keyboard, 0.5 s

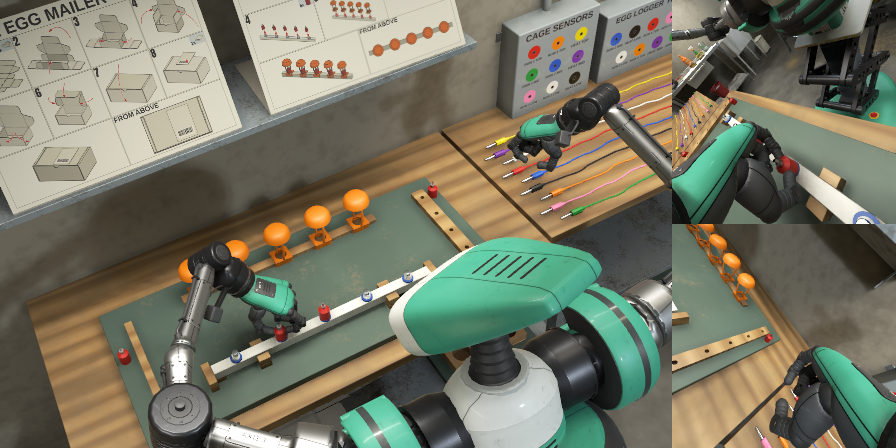R 308 1123 1236, -1 100 0, -80 -1 60, 10, tips 17 30 106, 18 65 108, 6 44 74, -10 40 66, -21 39 60. L -215 1241 937, 0 100 1, -100 0 6, 7, tips 23 -32 107, 18 -63 108, 7 -44 66, -10 -40 59, -21 -40 53. Base. Camera 1306, -6 71 70, 100 9 0

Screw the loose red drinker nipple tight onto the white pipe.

L> d1 r1 w2 e19 x7 thumb 0 0 -1 index 0 0 -1 middle 0 -1 -4 ring 0 -1 -2 little 0 -2 -2
